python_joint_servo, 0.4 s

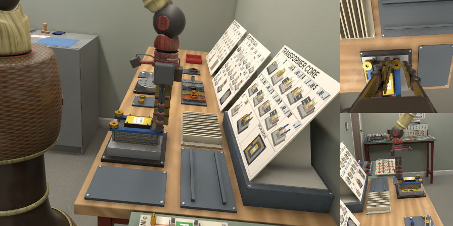R joints 46 23 35 86 0 36 -20, 433 -414 109, -1 0 -100, -43 -90 0, 32. Torso joints 303. Base. Camera 113 -1156 498, 39 83 -41, 92 -39 9
arm.servo_j([0.800, 0.393, 0.606, 1.510, -0.005, 0.633, -0.350])
arm.gripper.move(0.032)
torso.move(0.303)
base.move(0.000, 0.000, 0.000)

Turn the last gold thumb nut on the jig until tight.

arm.servo_j([0.799, 0.406, 0.610, 1.504, -0.006, 0.624, -0.515])
arm.gripper.move(0.015)
